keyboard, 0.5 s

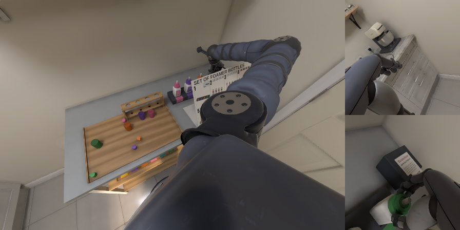R 279 506 712, -1 100 0, 69 0 72, 34, tips 15 24 124, 24 73 125, 6 72 125, -10 41 57, -22 42 51. L -553 319 -188, -33 94 10, 90 34 -26, 96, tips 15 12 123, 21 -106 124, 4 -106 125, -13 -107 122, -28 -104 102. Base. Head -54 55. Camera 634, 0 82 57, 100 0 0

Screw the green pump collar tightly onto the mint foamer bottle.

R> e51 x16 thumb 1 3 -1 index 0 -1 0 middle -1 -2 -1
